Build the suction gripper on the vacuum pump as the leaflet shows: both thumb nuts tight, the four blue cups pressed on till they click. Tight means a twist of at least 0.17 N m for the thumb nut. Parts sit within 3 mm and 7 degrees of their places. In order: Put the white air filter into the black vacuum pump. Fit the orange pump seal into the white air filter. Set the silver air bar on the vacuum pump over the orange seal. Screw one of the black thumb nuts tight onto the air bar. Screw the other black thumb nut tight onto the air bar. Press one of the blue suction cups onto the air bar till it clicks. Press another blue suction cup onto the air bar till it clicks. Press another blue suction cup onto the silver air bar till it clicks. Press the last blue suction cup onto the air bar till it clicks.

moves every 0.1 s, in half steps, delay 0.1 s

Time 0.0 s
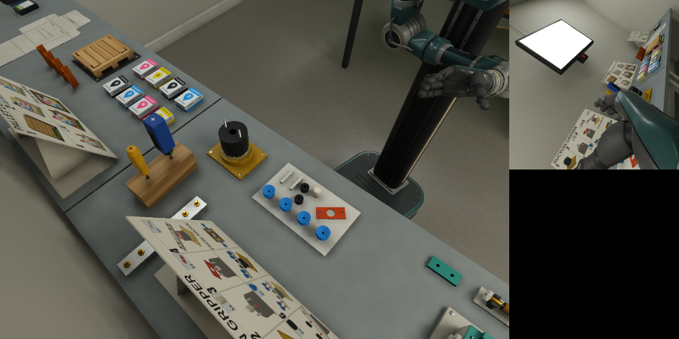C555 R601620379448482416416490554096t515488623i521606624m504606625r487607622l472604602e605642472

hold
B504501500
B516505500
B531509500
B544513500
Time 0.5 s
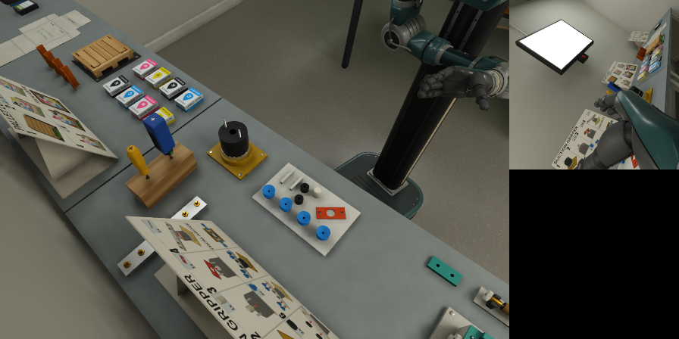C555 R600619377448482416416490554096t515488623i521606624m504606625r487607622l472604602e604642471

B551515500
B552515500
B545513500
B533510500
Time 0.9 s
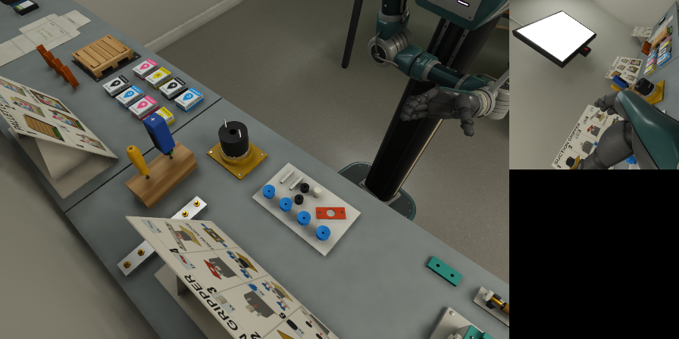C555 R585620360448482416416490554096t515488623i521606624m504606625r487607622l472604602e591642455

B516505500
R507498507
hold
hold
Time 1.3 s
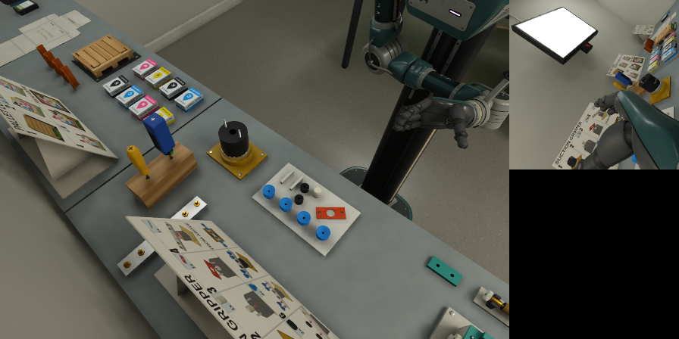C555 R582620355448482416416490554096t515488623i521606624m504606625r487607622l472604602e585642448

hold
hold
hold
hold
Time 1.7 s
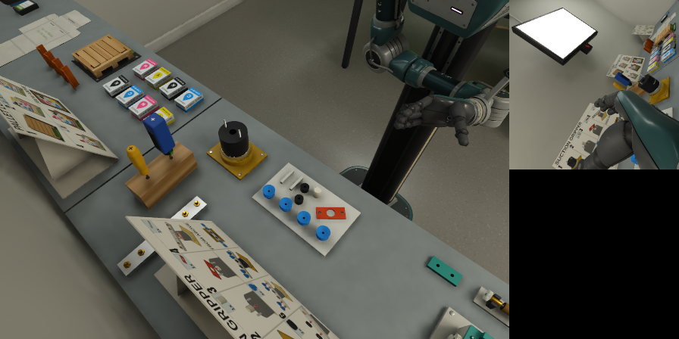C555 R582620355448482416416490554096t515488623i521606624m504606625r487607622l472604602e586642449

hold
hold
Rm500497500
Ri498500500m500480498r500487501l500497502
Ri496500500m501453483r500460494l502476507
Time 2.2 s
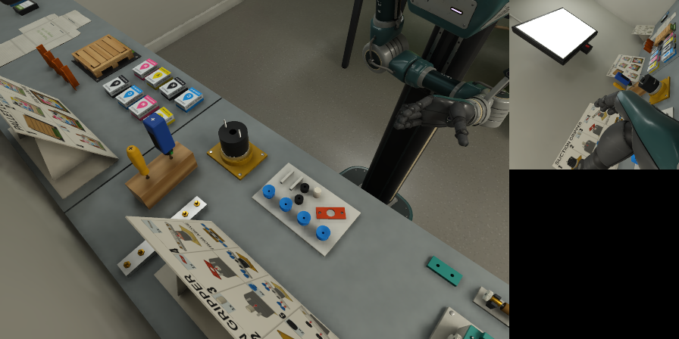C555 R582620355448482416416490554096t515488623i521606624m504604625r487606622l472604602e585642449

Ri495500500m502445459r502439468l506444494
Rm502461454r503450451l507440465
Ri498500500m501485468r502476457l504463454
Rr501495479l501492467
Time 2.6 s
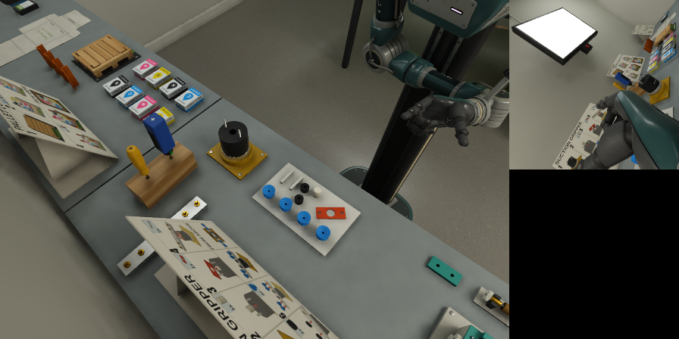C555 R582620355448482416416490554071t515488623i516604624m506544582r490541582l478540584e585642449

Rm500500496l500501486
Rr500500495l501501495
R500500498r500501495
R499498496502498502500r500500498
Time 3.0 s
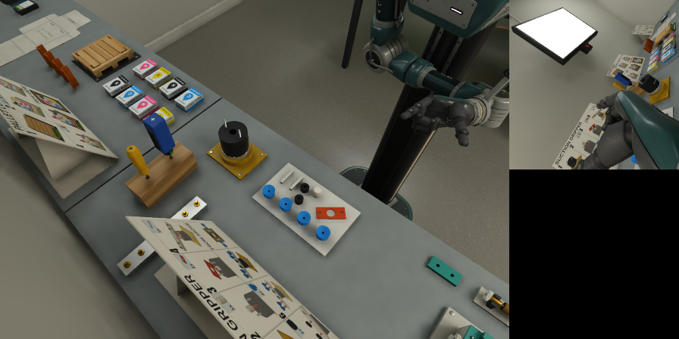C555 R582620355448482416416490554072t515488623i515605624m506544574r490539569l479539561e585642449

R499496490505496507500r500501499l500500499
R498492484508494513500
R499488478512492520500
R499484474515488524500
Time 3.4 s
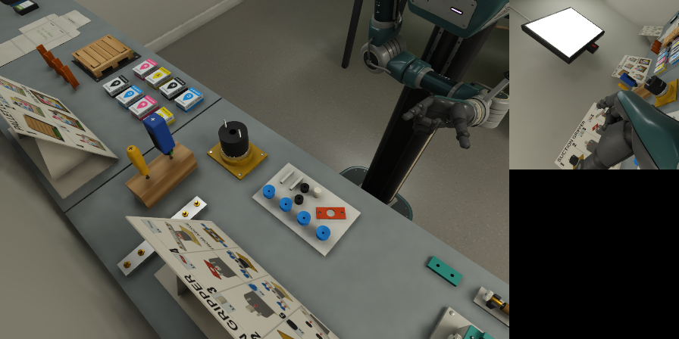C555 R582618353452483414416483551072t515488623i515606624m506544574r490540567l479539560e584642448

R500482470519488529500
R500478466521488537500
R503476460525486543500e447506487
R507474459526486550500e439504486
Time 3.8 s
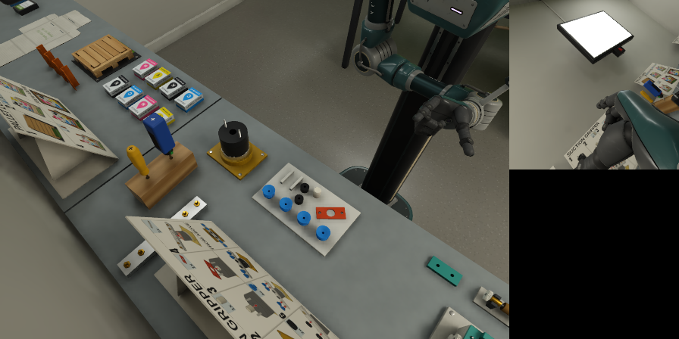C555 R582615346463485408419458540072t515488623i515606624m506544574r490540567l479539559e577643447

R511474461527488558500e435502486
R515474462528490566500e431498487
R517474464527492574500e425496486
R518476466526496582500e421492486
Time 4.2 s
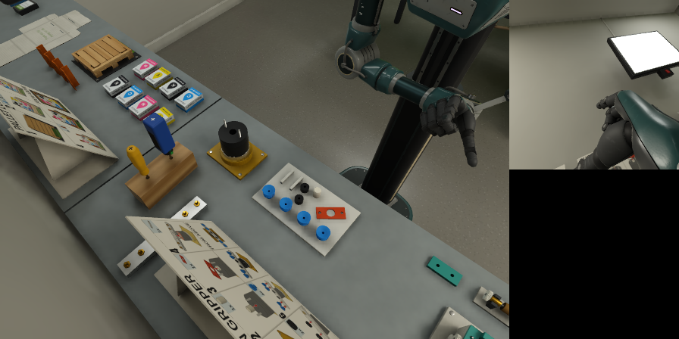C555 R585609338474491404441422522072t515488623i515606624m506544574r490540567l479539559e565644445

R520480468523498590500e417488485
R524484473522502596500e413482483
R523488477517506603500e410476482
R522492483512508608500e407470484
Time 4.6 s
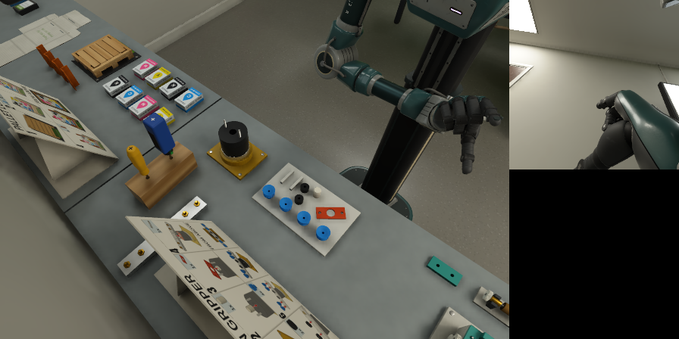C555 R589606332478494403499400507072t515488623i515606624m506544574r490540567l479539559e549641442

R518498486505510616500e405464484
R515504492499510619500e405458486
R511510495492512624500e405452486
R504514501486512627500e407444488
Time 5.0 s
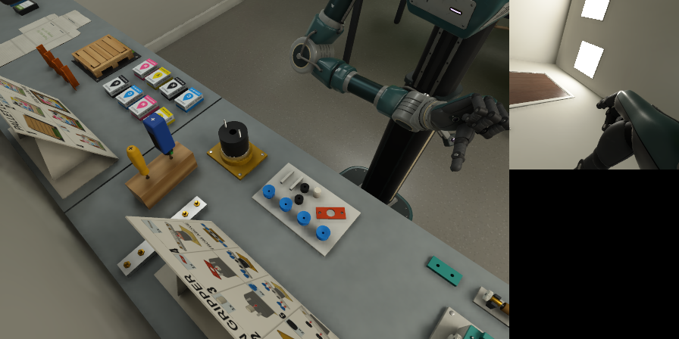C555 R592605330480480404572430500072t515488623i515606624m506544574r490540567l479539559e531635439

R498518504480510628500e410438491
R489522507475506630500e412432493
R483526510469504629500e416428493
R474528513465500629500e422424496
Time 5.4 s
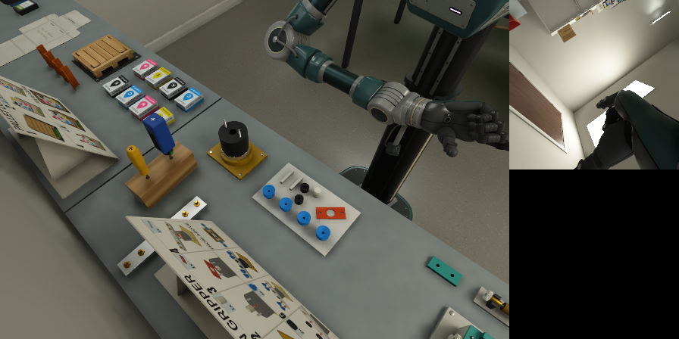C555 R591608331503457410599512497072t515488623i515606624m506544574r490540567l479539559e514624437

R468528514465494629500e428420499
R458530515466490627500e433416502
R451530518466486625500e439416504
R441530521466482621500e447416507
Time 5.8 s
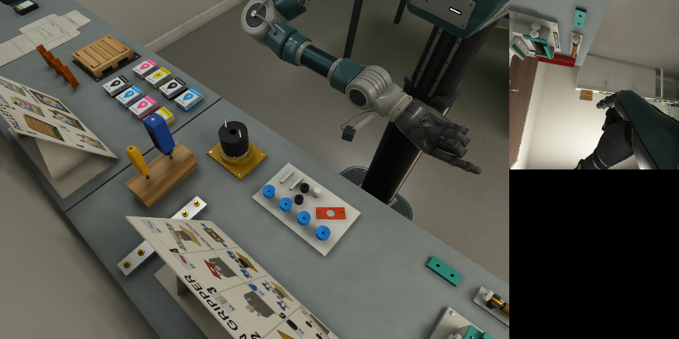C555 R585615335546459422554583488072t515488623i515606624m506544574r490540567l479539559e500609438

R433526522471478617500e452418510
R427524523475474614500e458418513
R420518524480472608500e466420514
R416512526485472603500e472424517
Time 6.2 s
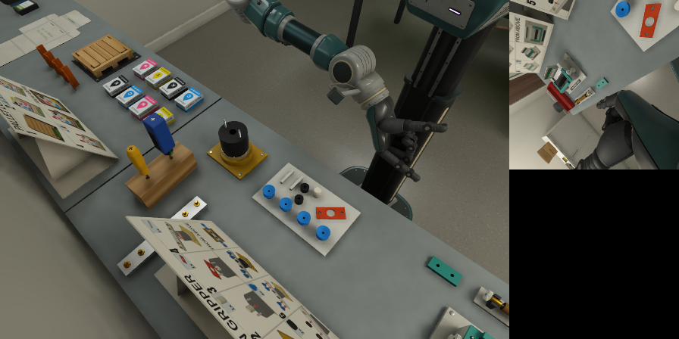C555 R572621340577497437480594472072t515488623i515606624m506544574r490540567l479539559e490592440

R414508527490472597500e477430519
R412502527494474592500e484436518
R414496529499474587500e486434518
R416490530504476579500e490440517
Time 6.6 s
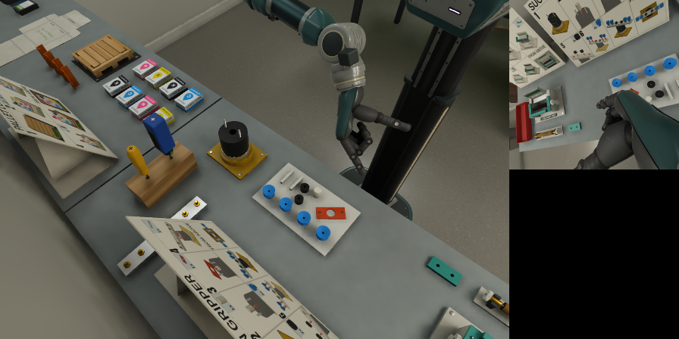C555 R553624347573547450433562459072t515488623i515606624m506544574r490540567l479539559e485578444

R420486528507478573500e492450519
R426484529508482566500e493454521
R432480528509484558500e498458518
R440478527512486550500e498460516
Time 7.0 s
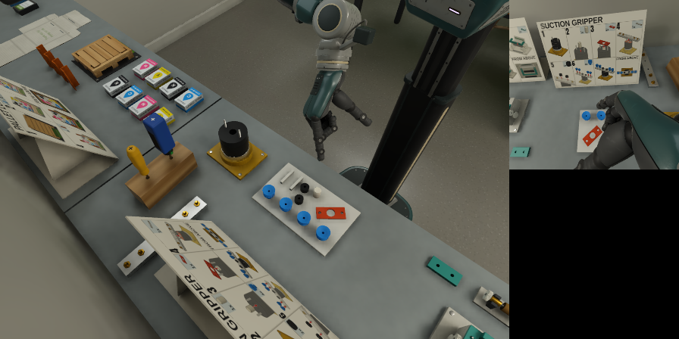C555 R535623354548579462417526450072t515488623i515606624m506544574r490540567l479539559e483567448

R449480524511488544500e500470514
R457482521509490537500e500476514
R465482518508492529500e500478514
R476486513507496521500e499484510
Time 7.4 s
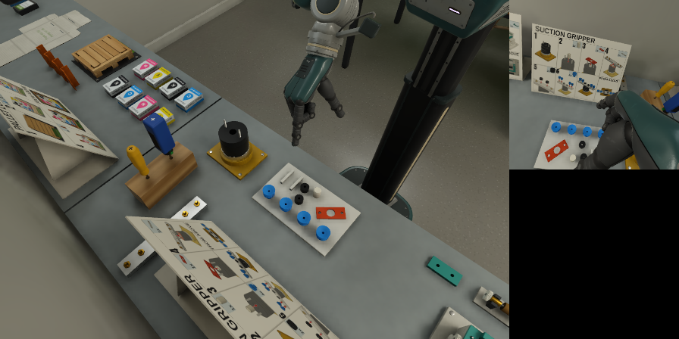C555 R523619359525593472417506445072t515488623i515606624m506544574r490540567l479539559e483560451

R485490508504498515500e501488504
R494494503503498508500e502496502
hold
hold
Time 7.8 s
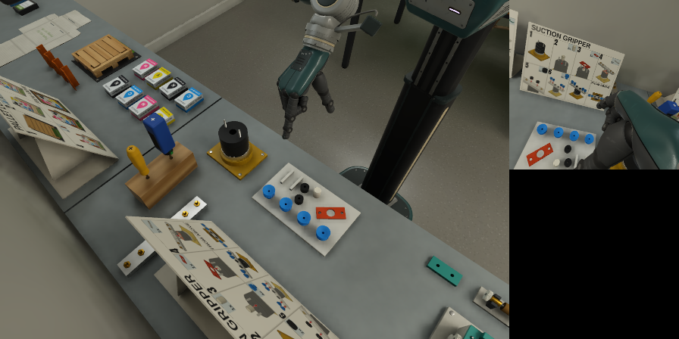C555 R520618361517595475418500443072t515488623i515606624m506544574r490540567l479539559e483558452

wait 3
R506500501
hold
R506498499
R504498499
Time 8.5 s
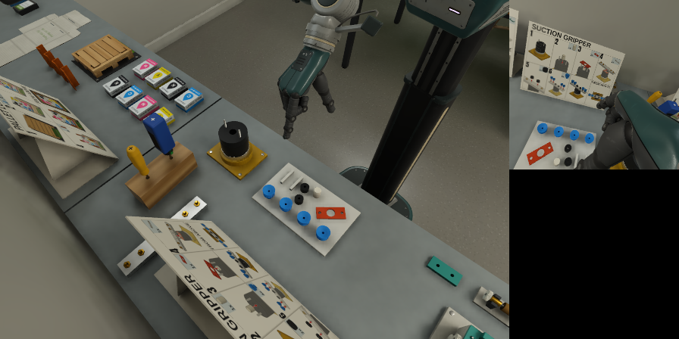C555 R520618361518595475418500443072t515488623i515606624m506544574r490540567l479539559e483558452

hold
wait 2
R504508501e500508502
R504518499e500520502
R502532498e500532502
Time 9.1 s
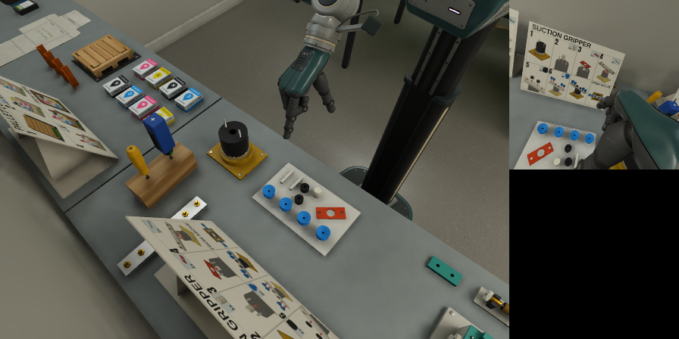C555 R520618361518595475418500443072t515488623i515606624m506544574r490540567l479539559e483558452

R502542498e499540504
R502550500e499548504
R504554501e499552504
R504552501e499552504
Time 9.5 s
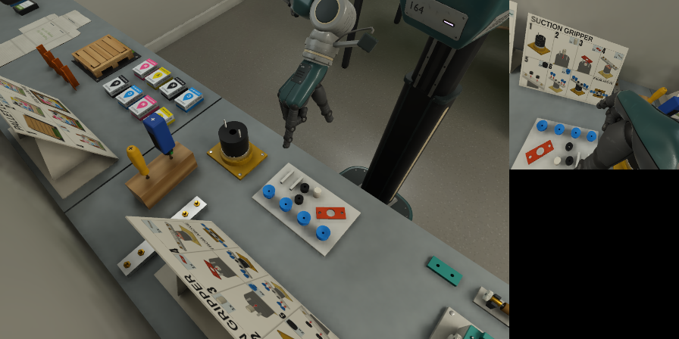C555 R520626361518595475418500443072t515488623i515606624m506544574r490540567l479539559e483566452

R504546501e500548502
R504546501e500550502
R502548500e499550504
R502552498e500552502
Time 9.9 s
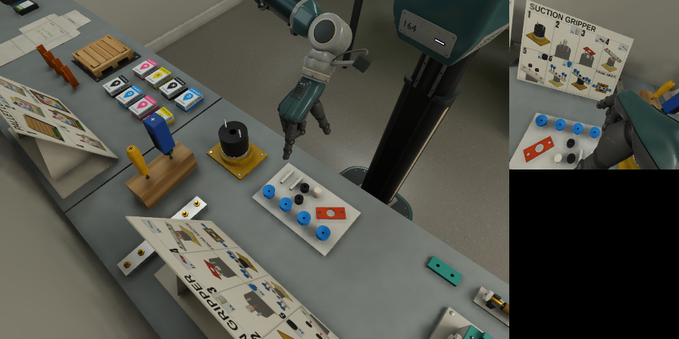C555 R520636361517595475418500443072t515488623i515606624m506544574r490540567l479539559e483576452

R502548498e500550502
R504550499e500550502
R504546501e499548504
R504548501e499548504
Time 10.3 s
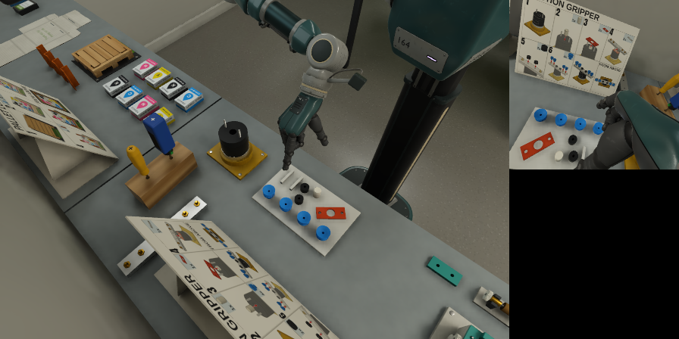C555 R520647361518595475418500443072t515488623i515606624m506544574r490540567l479539559e483586452

R502548500e499550504
R502550500e500550502
R502548498e500550502
R502544498e500546502
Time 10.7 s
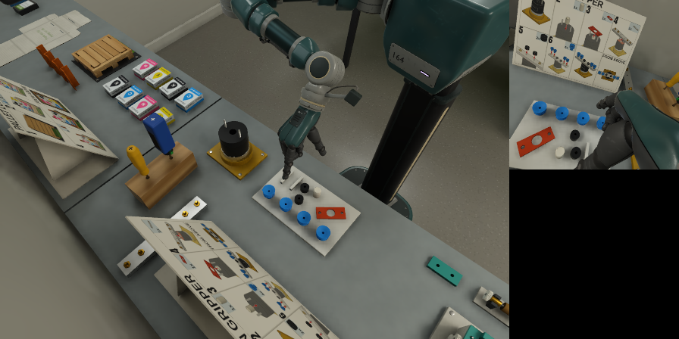C555 R520657361518595475418500443072t515488623i515606624m506544574r490540567l479539559e483596452

R502536498e499542504
R502526500e499532504
R504514501
hold
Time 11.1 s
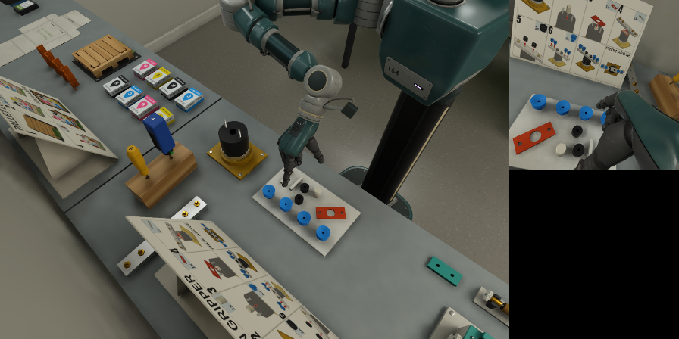C555 R520664361518595476418501443072t515488623i515606624m506544574r490540567l479539559e483605452

hold
hold
hold
R506504499t500506502i500495502
R510508499500498502500t500511502i500489502
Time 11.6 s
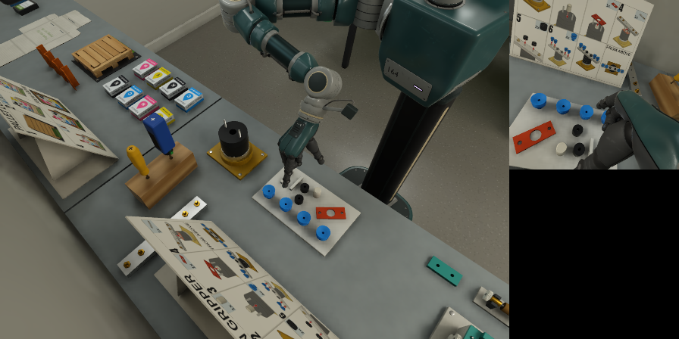C555 R520665361518595475418500443072t515488623i515606624m506544574r490540567l479539559e483605452

R514510498t500511501i500489501
R516512498t500511500i500488500
R516512498500498500500t500509499i500490499
R516512498500496500500t500510500i500488500
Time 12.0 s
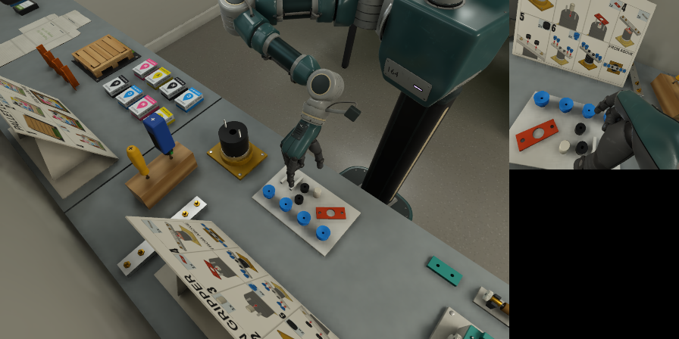C555 R522666360517595475418500442052t515500625i515592626m506544574r490540567l479539559e483607450

R516510498t500512500i500488500
R516510498500498500500t500512500i500488500
R516512498502498500500t500510500i500490500
R514512498t500509500i500495500
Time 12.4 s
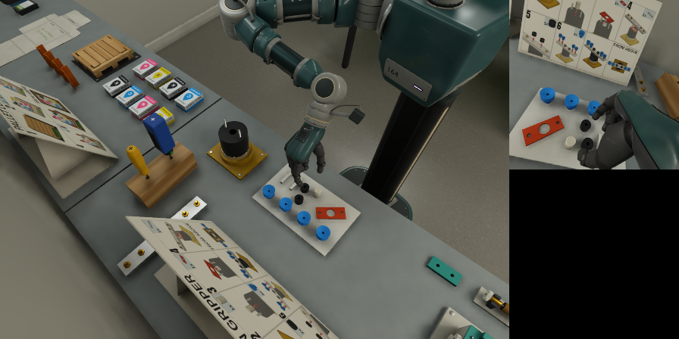C555 R525669360518595476419500441031t515514625i515577625m506544574r490540567l479539559e483609448

R513512496500498502500t500501500i500497500r500500499
R511514495t501514497i502483496m500500498r500500498l500500499
R510516497500498500500t500502500i499499500m500500501r500500499l501500500
R508516497t501513498i501490498m500500499r500500499l500500499
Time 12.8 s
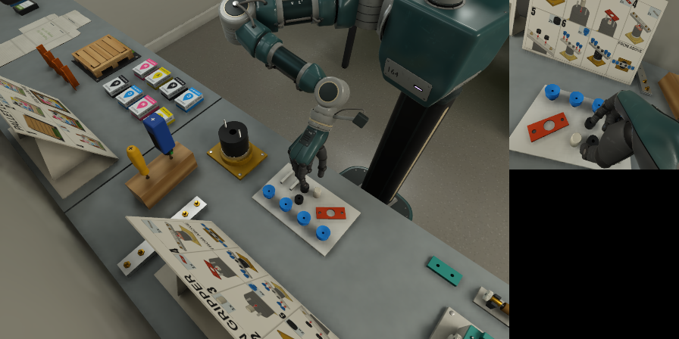C555 R527671359517596476420499440018t515523624i516568625m506544574r490540566l479539559e483611446

R506516497t499495501i498508502m500500501r500500501l500500501
R505516495
R507516495t499493501
R507516495
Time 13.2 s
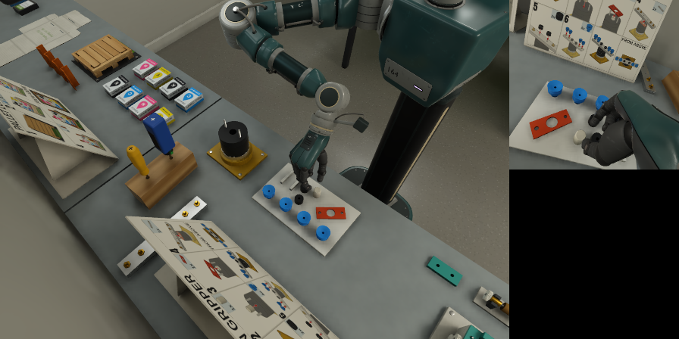C555 R528675359518596477421500439015t515525624i515568625m506544574r490540566l479539559e483613444

R506516497i500501500
R504516497
R504516497
R504516497
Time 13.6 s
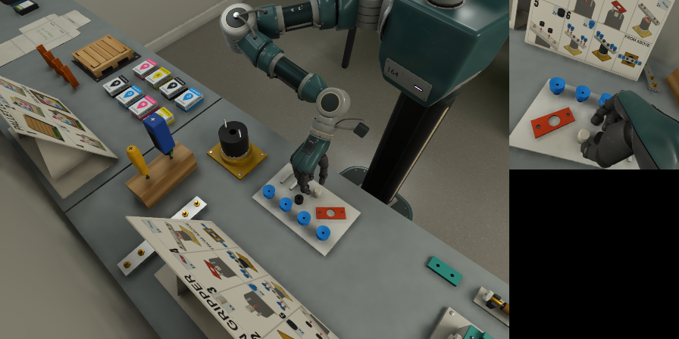C555 R529678358518596476421500439019t515523624i515570626m506544574r490540566l479539560e484615443

R507514495
R507512495
R504508497
R502504500
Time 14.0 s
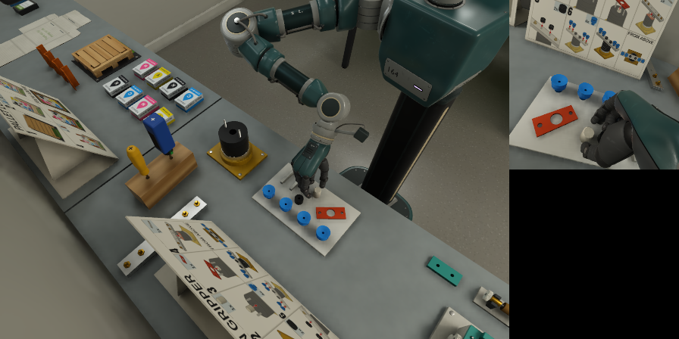C555 R530681357518596477421500439019t515523624i515570626m506544574r490540566l479539560e484618442

hold
hold
hold
Rt500506500i500494500
hold
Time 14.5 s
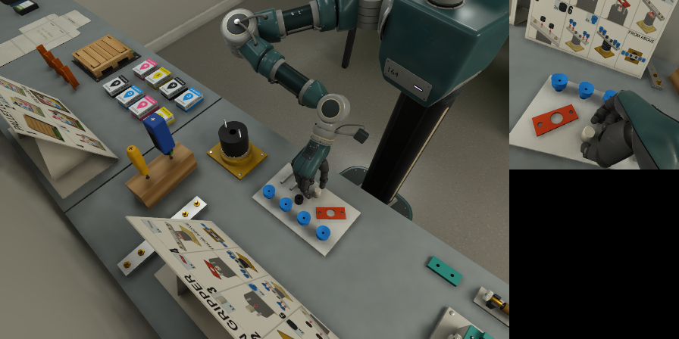C555 R530681357518596477421500439019t515523624i515570626m506544574r490540566l479539560e484618442

Rt500505500i500494500
Rt500505500i500494500
Rt500504500i500494500
Rt500504500i501493500
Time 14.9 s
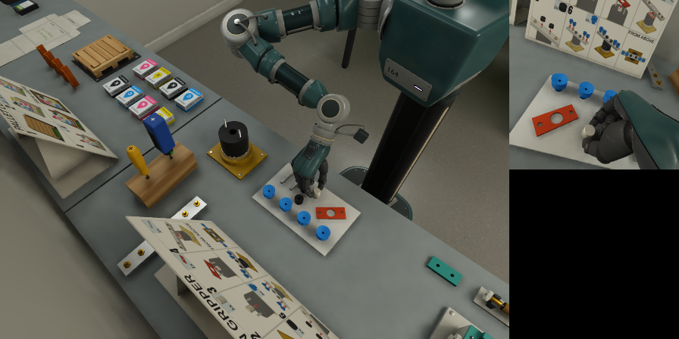C555 R530681357518596477421500439008t515530625i515563626m506544574r490540566l479539560e484618442

Rt500502499i500496499
Rt501507498i501492497m500500498r500500498l500500498
Rm500500497r500500497l501500497
Rt501510498i501492498m500500497
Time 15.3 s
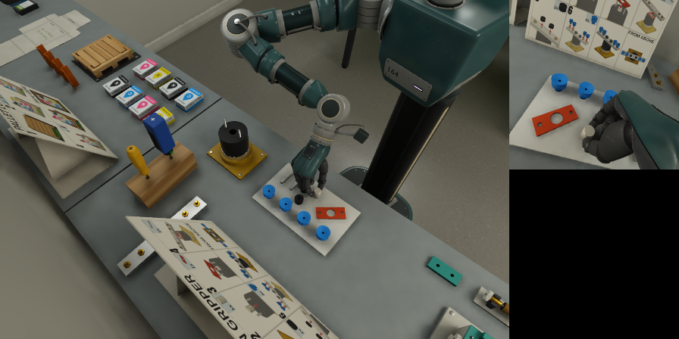C555 R530681357518596477421500439007t515530624i516560626m506544573r490540565l478539559e484618442

Rm500500497r500500497l501501497
R502496498m500500497r500500497
R502488500500502500500t500508498m500500497l500500498
R500476500500504500500m500500497r500500497l500500498
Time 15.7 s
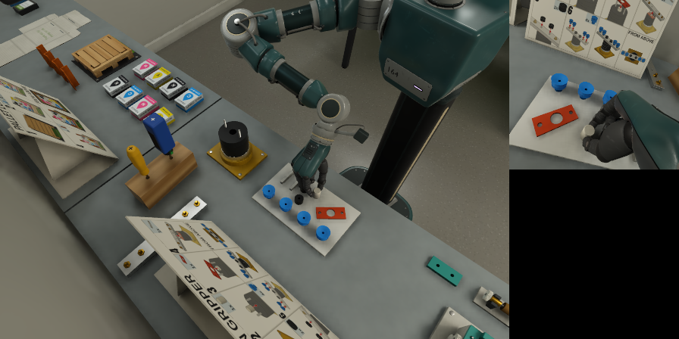C555 R529681357518596476421500439006t515531625i515561626m506544569r490540561l479540555e484618442

R489458511500512500500
R469438524500520502500t501508498m500500497r500501498l500501498
R449428538500528502500
R433428548500534500500e498444566
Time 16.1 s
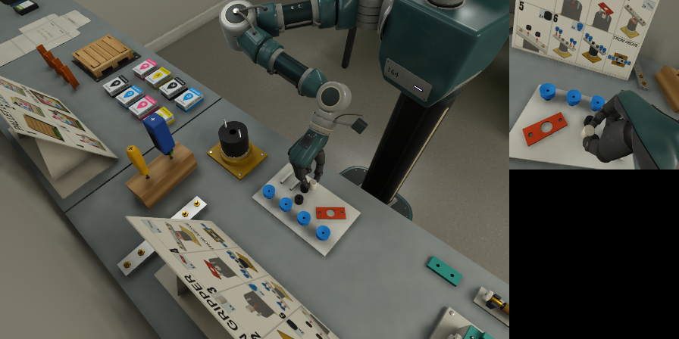C555 R525672360515596474415499448006t515531625i515561626m506544566r490541559l479541553e483614444

R427434553500536500500m500500499r500501499
R422436555500534500500
R420440556502534500500
R418444558502534500500
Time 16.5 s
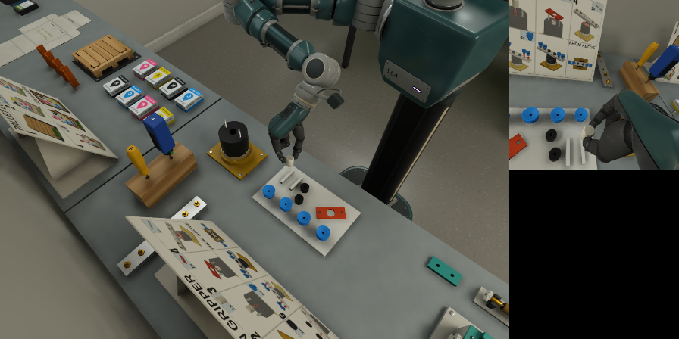C555 R510658371509595471405500469006t515531625i515561626m506544565r490542558l479541552e484604459

R418446558502536500500
R418448558500534500500
R416452558500534500500
R412460559500534502500
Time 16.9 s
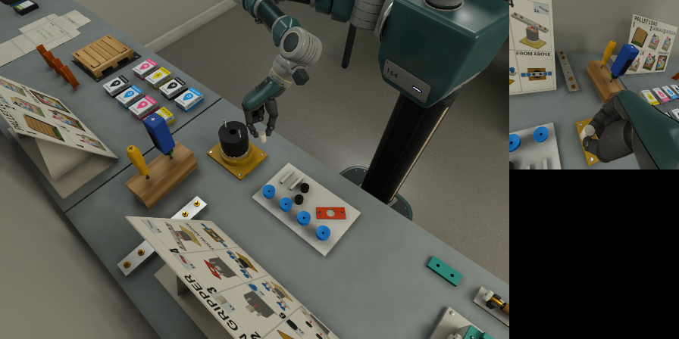C555 R492648383502595470400500493006t515531625i515561626m506544565r490542558l479541552e488599476

R416482558502534502500e524498551
R425512551502534500500e517504539
R445532537500528500500
R473540519500520500500
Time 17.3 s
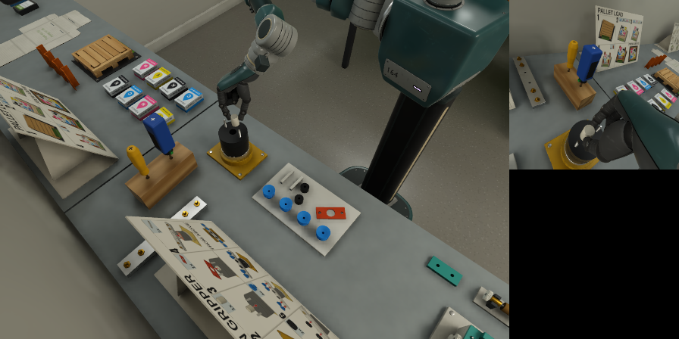C555 R476646395496596471401500517006t515531625i515561626m506544565r490542558l479541552e493599486

R493530505500512502500
hold
R504502501
R504498501
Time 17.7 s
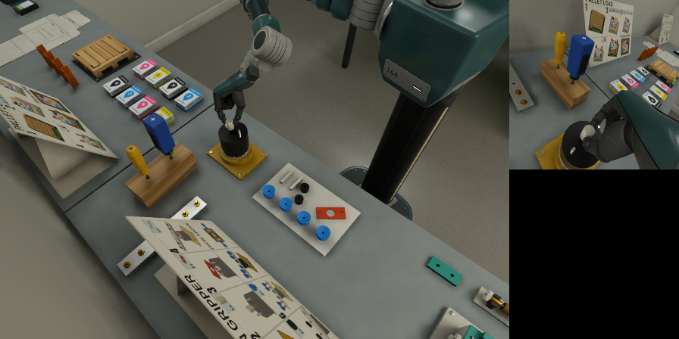C555 R473651396493595471403500524006t515531625i515561626m506544565r490542558l479541552e493601487

hold
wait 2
R504500499
R504504501
R506508501502500502500
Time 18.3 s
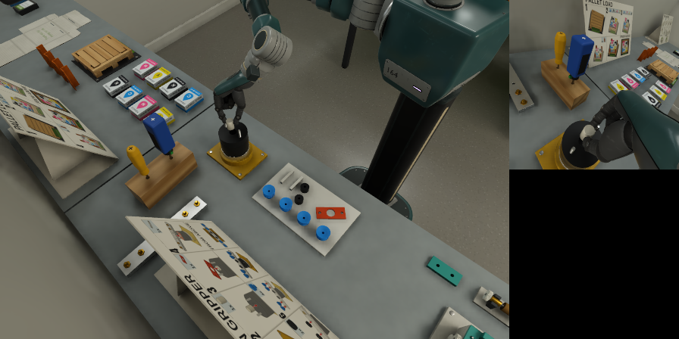C555 R473651396493595471403500523006t515531625i515561626m506544565r490542558l479541552e493601487

R506510501
R506510501
R506510501500500502500
R506510501
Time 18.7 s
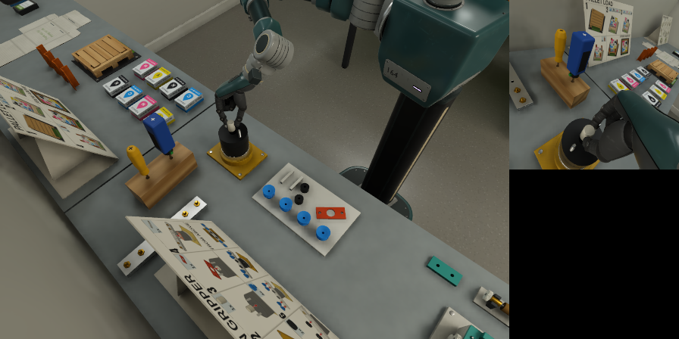C555 R474654397492596472403499523006t515531625i515561626m506544565r490542558l479541552e493602486

R506510499
R504510499
R502510498
R502510500
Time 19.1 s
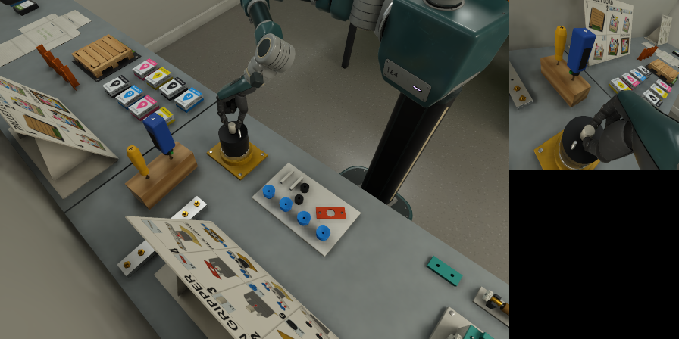C555 R474656397491595471403498523006t515531625i515561626m506544565r490542558l479541552e492603486

R502510500
R504510501
R504512501
R502498500
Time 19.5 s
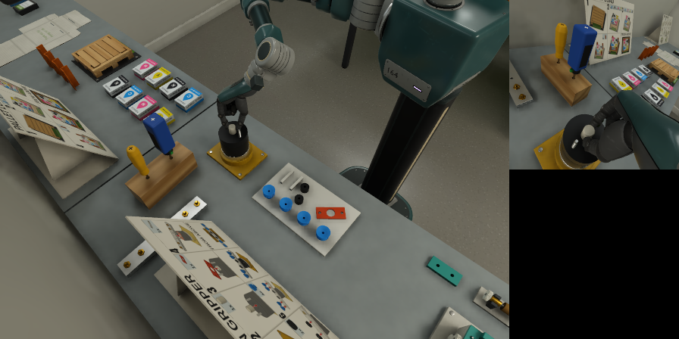C555 R474658396491595471403498523006t515531625i515560626m506544565r490542558l479541552e492604486

hold
hold
hold
hold
hold
